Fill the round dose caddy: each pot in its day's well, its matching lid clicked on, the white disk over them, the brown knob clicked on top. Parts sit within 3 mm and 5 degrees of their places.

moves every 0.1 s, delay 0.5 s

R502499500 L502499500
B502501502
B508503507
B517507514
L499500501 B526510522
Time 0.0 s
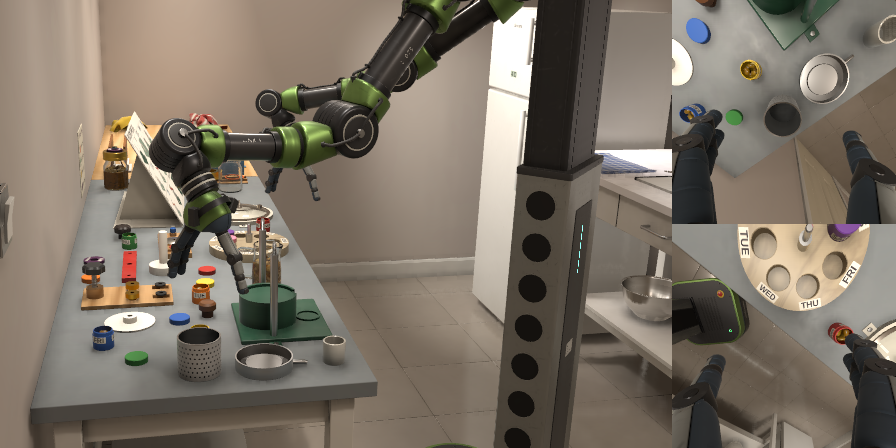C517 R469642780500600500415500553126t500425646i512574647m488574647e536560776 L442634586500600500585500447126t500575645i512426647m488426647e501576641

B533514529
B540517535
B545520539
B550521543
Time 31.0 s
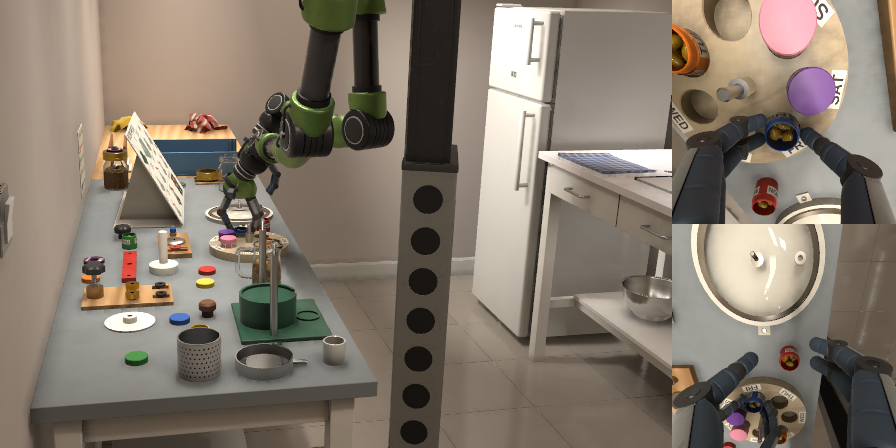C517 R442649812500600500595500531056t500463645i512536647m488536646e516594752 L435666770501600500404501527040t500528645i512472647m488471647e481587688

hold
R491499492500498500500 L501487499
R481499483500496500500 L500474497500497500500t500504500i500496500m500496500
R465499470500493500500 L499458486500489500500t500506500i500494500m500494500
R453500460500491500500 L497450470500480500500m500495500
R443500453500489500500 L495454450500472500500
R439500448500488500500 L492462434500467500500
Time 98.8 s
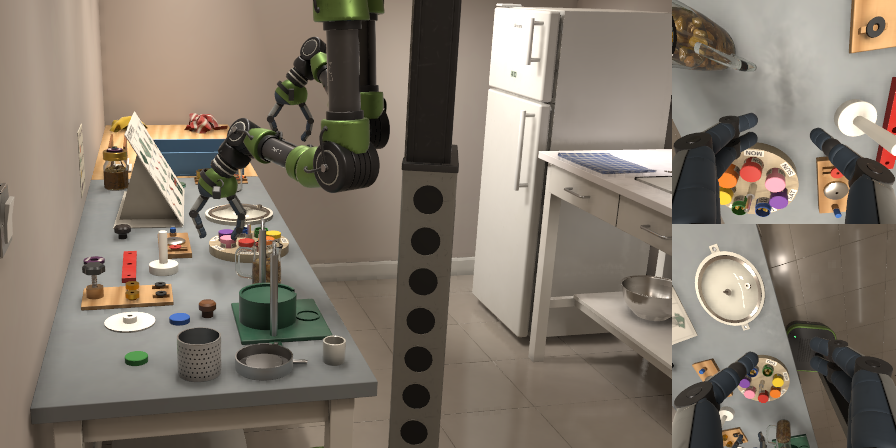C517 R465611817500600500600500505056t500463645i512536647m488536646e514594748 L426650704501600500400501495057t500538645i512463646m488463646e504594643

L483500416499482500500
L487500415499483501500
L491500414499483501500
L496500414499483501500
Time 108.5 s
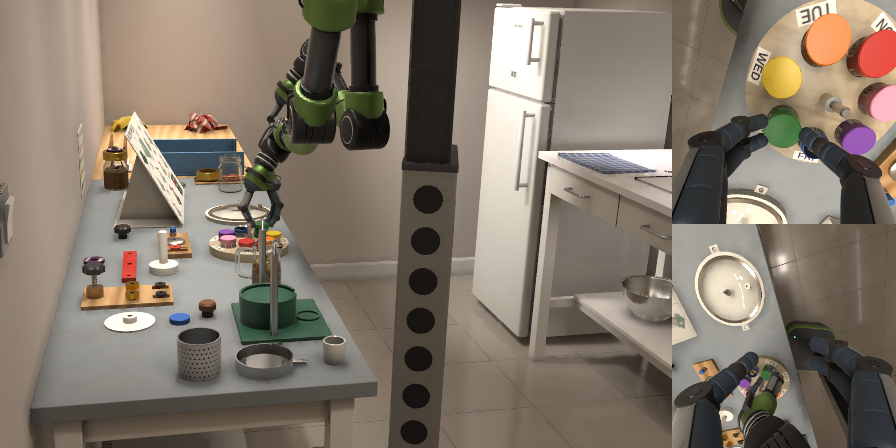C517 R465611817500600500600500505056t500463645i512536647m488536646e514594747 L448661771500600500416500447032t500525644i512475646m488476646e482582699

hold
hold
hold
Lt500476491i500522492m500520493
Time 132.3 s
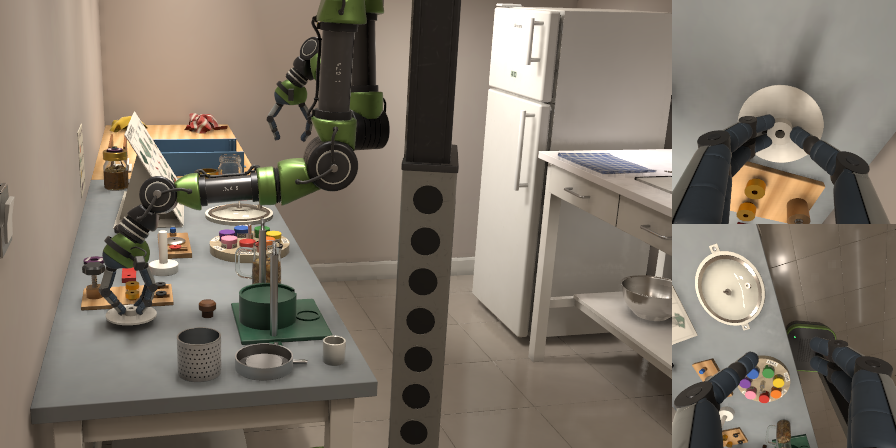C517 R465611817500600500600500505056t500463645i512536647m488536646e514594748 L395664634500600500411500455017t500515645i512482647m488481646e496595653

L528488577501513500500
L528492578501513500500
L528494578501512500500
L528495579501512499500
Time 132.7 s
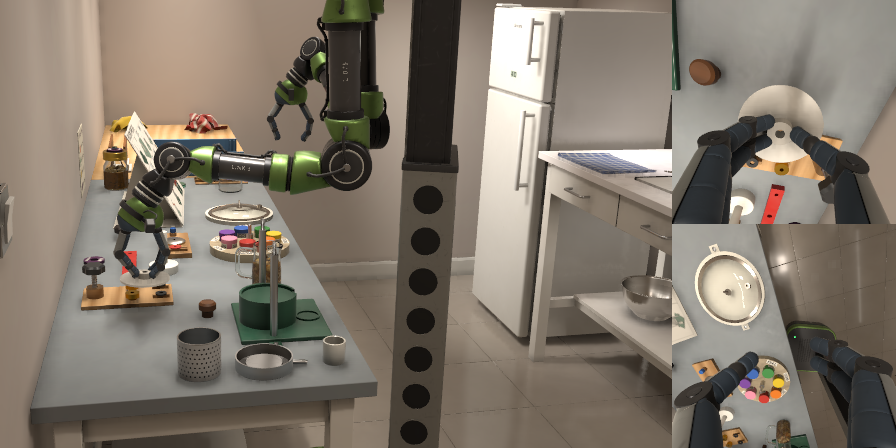C517 R465611817500600500600500505056t500463645i512536647m488536646e514594748 L401650651500600499406500467017t500515645i512482647m488481646e505594652

L528495579501512499500
L528495579501513500500
L529495579501513500500
L529495579501513500500
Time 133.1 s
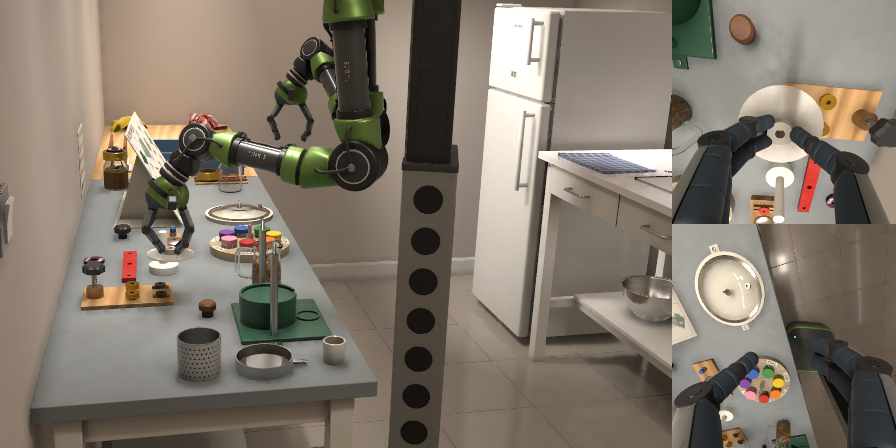C517 R465611817500600500600500505056t500463645i512536647m488536646e514594748 L410646674500600499402499480017t500515645i512482647m488481646e508594646

L529495580501513499500
L529495580501513499500
L528496580501513499500
L528497580501513500500
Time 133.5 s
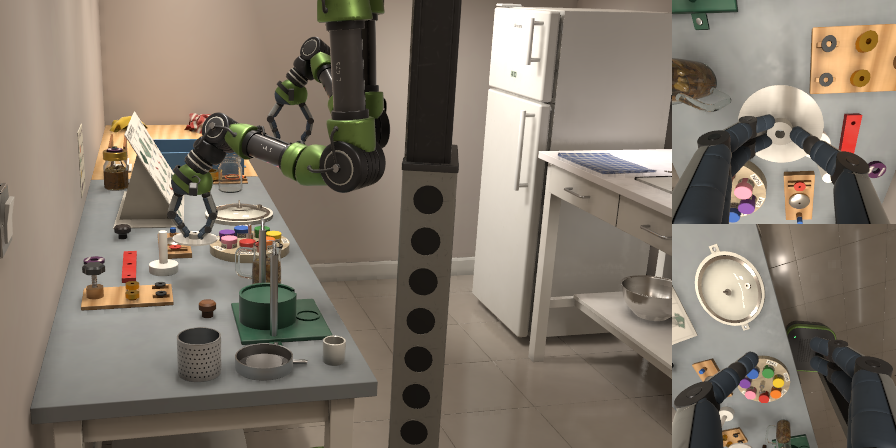C517 R465611817500600500600500505056t500463645i512536647m488536646e514594748 L419645698500600499400500493017t500515645i512482647m488481646e502594645

L528500579501512500500
L528504576501512500500
L526510569501511500500
L519517550501509500500
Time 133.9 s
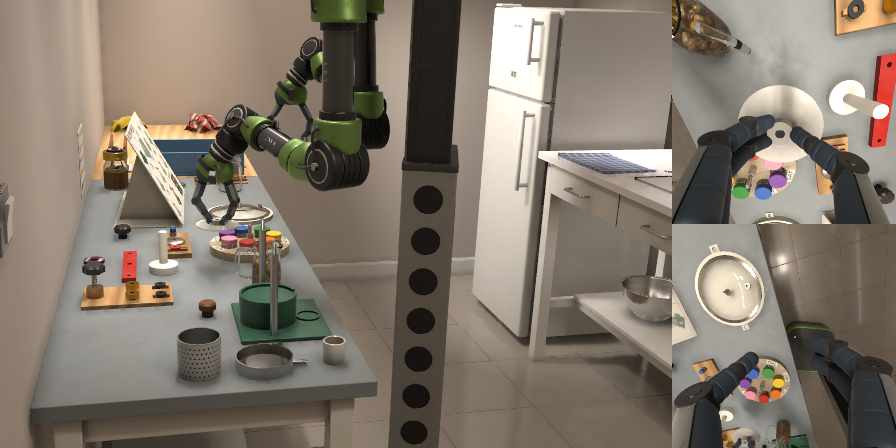C517 R465611817500600500600500505056t500463645i512536647m488536646e514594748 L429643723500600499400500507017t500515645i512482647m488481646e494595652

L512521530
L506518513501503499500
hold
hold
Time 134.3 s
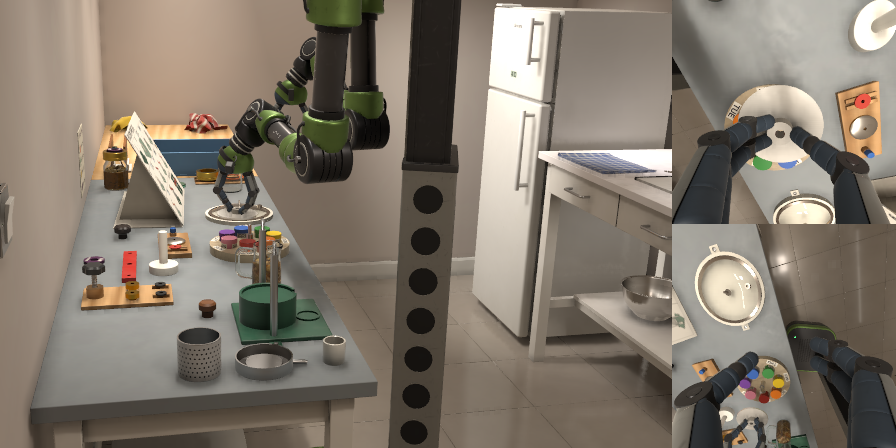C517 R465611817500600500600500505056t500463645i512536647m488536646e514594748 L438644747500600499402500520017t500515645i512482647m488481646e488594666

hold
hold
hold
hold
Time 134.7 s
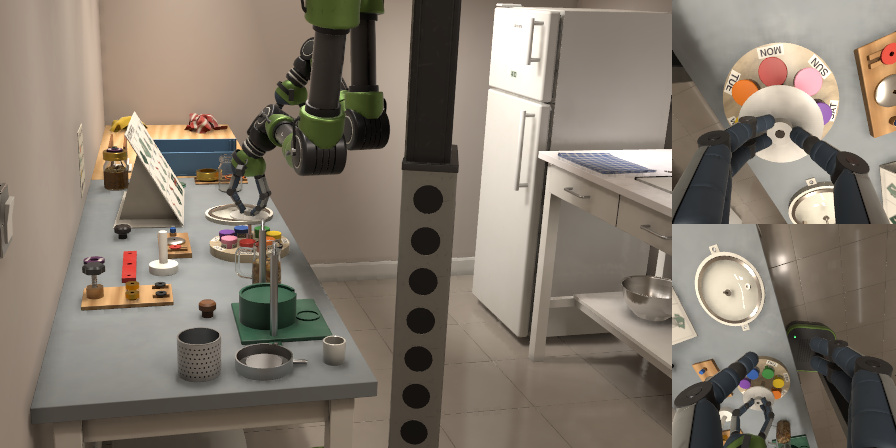C517 R465611817500600500600500505056t500463645i512536647m488536646e514594748 L442649757500600500404500526017t500515645i512482647m488481646e487593671

hold
L501499498
L501499497t500487495i500514495
hold
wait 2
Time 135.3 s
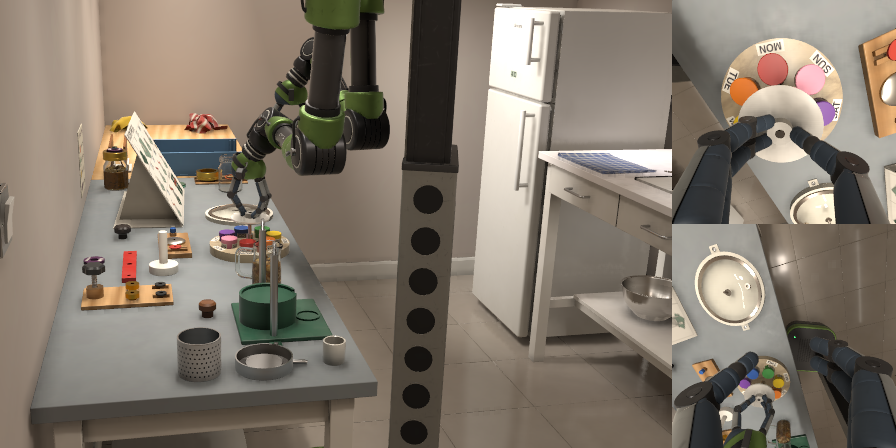C517 R465611817500600500600500505056t500463645i512536647m488536646e514594748 L442650757500600500404500527017t500515645i512482647m488481646e487593671

hold
L500501499
L500503498
L500505497
L500506497
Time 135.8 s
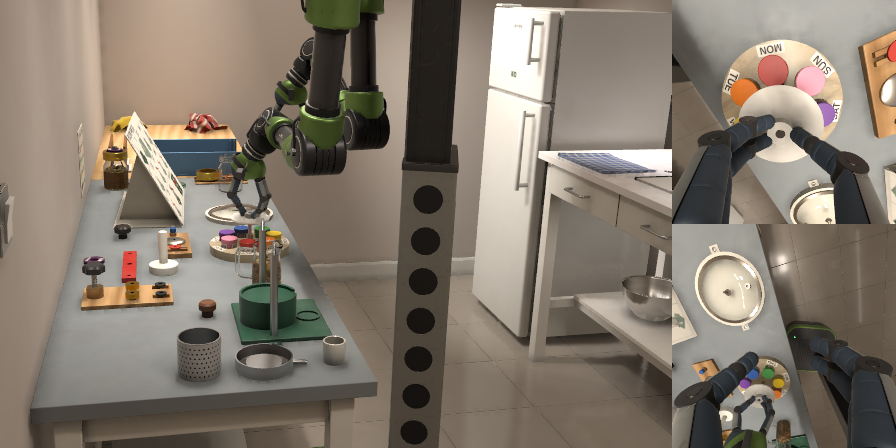C517 R465611817500600500600500505056t500463645i512536647m488536646e514594748 L442650757500600500404500527017t500515645i512482647m488481646e487593670

L500506498
L501506499
L501505499
L501505499
L501505499
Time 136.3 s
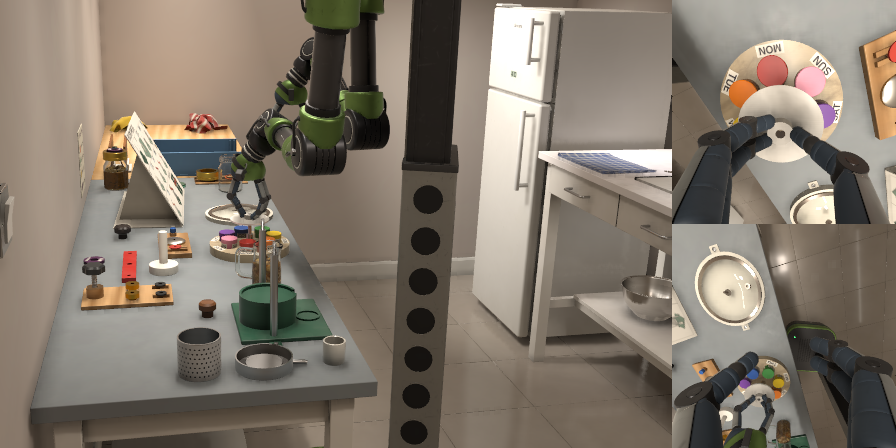C517 R465611817500600500600500505056t500463645i512536647m488536646e514594748 L442651756500600500404500527017t500515645i512482647m488481646e487593670

L501506499
L501507499
L501507499
L501507499
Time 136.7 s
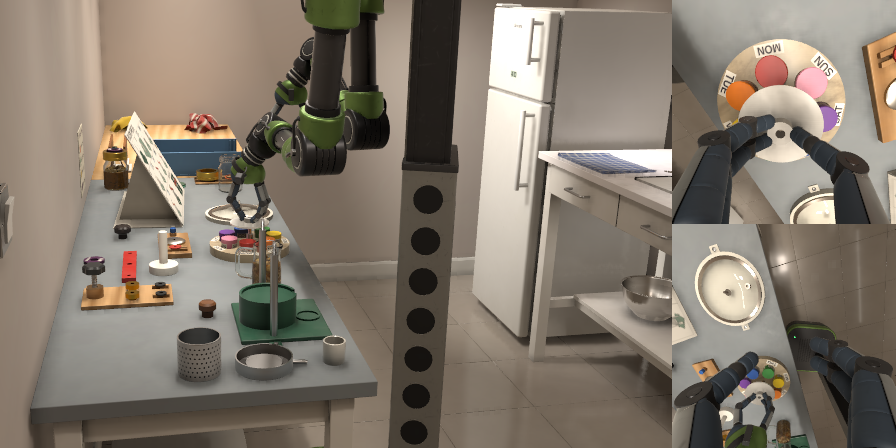C517 R465611817500600500600500505056t500463645i512536647m488536646e514594748 L442653756500600500404500527017t500515645i512482647m488481646e487593670

L501507499
L501507499
L501507499
L501506499
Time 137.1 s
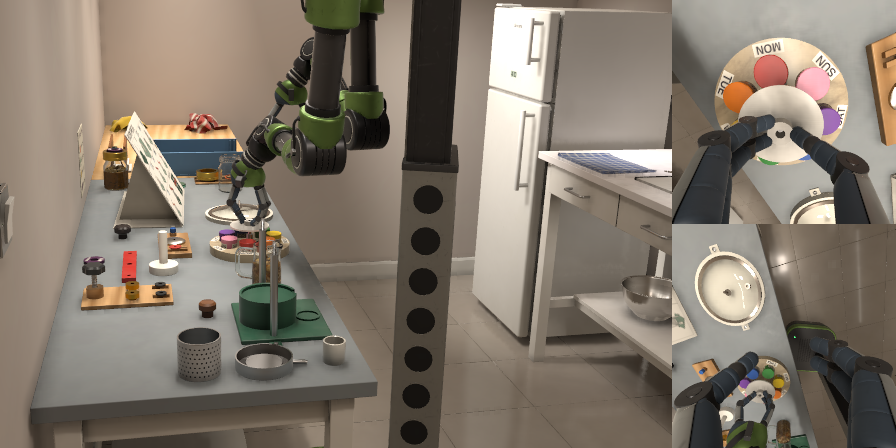C517 R465611817500600500600500505056t500463645i512536647m488536646e514594748 L442655756500600500404500527017t500515645i512482647m488481646e487593670

L501506499
hold
hold
hold
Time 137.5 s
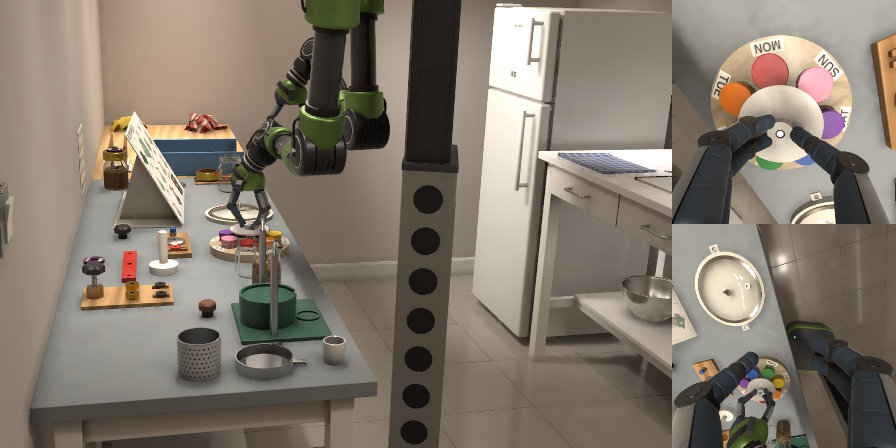C517 R465611817500600500600500505056t500463645i512536647m488536646e514594748 L442658756500600500404500527017t500515645i512482647m488481646e487593670

L500500499
hold
hold
hold
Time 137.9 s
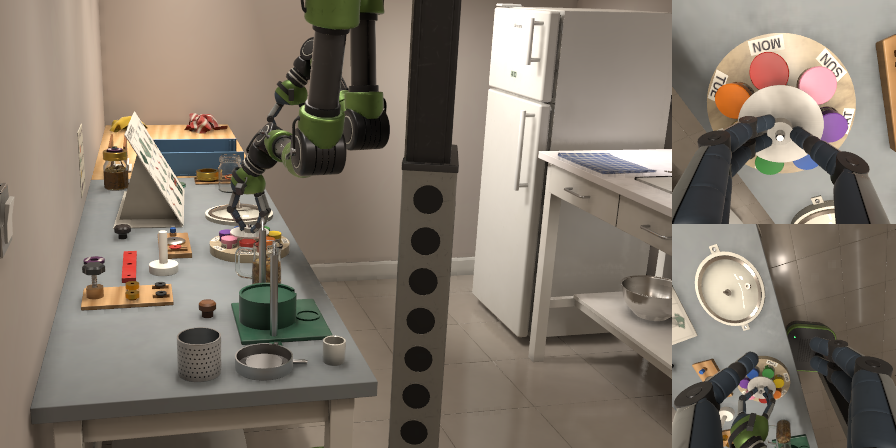C517 R465611817500600500600500505056t500463645i512536647m488536646e514594748 L442660756500600500404500527017t500515645i512482647m488481646e487593670

L501499499t500492497i500508497m500508497
L501498499t500499500i500501500m500501500
Lt500501500i500499500m500499500
Lt500502500i500498500m500498500
Lt500503500i500497500m500497500
Lt500508500i500494500m500494500
Lt500508500i500493500m500493500
Li500497500m500497500
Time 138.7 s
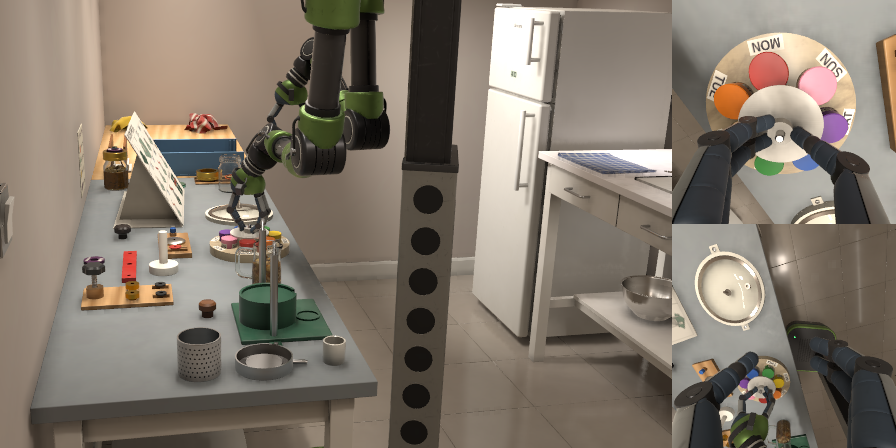C517 R465611817500600500600500505056t500463645i512536647m488536646e514594748 L442660756500600500404500527019t500516645i512481647m488480647e487593670

Lm500501500
Lm500502500
hold
hold
